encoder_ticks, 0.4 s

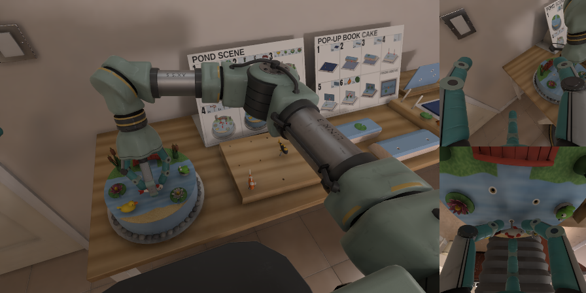R joints 88 7 -87 83 -115 121 -27, 426 33 118, -34 -1 -94, -41 -90 16, 36, tips 0 -26 146, 22 13 146, -23 13 146. L joints 41 85 -19 135 -114 58 -64, 464 295 309, 76 -46 -46, -36 -89 28, 142, tips 0 82 147, 71 -41 147, -71 -41 147. Torso joints 375. Base. Head -19 46. Camera 102 -23 550, 65 -22 -72, -32 -95 0
3051,2124,1064,2994,742,3426,1738,36,0,-26,146,22,13,146,-23,13,146,2512,3017,1837,3582,756,2703,1322,142,0,82,147,71,-41,147,-71,-41,147,375,0,0,2048,1835,2572

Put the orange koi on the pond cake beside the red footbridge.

3089,2196,1098,3099,753,3428,1759,36,0,-26,146,22,13,146,-23,13,146,2514,3015,1837,3583,753,2706,1323,142,0,82,147,71,-41,147,-71,-41,147,375,0,0,2048,1835,2572
